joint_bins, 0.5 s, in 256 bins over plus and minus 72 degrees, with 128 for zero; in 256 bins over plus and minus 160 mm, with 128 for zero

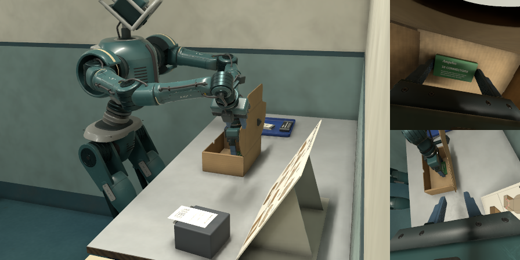R joints 86 34 -69 46 114 -95 -80, 601 -227 235, -5 64 -77, 100 8 0, 41. L joints 84 11 -105 76 82 -70 73, 512 18 17, 10 1 -99, 8 -100 0, 96. Torso joints 380. Base. Camera 1123 -1504 699, -44 83 -33, 89 46 -3

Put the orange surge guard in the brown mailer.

128 128 128 128 128 128 128 94 143 137 136 142 138 115 129 209 128 128 128 128
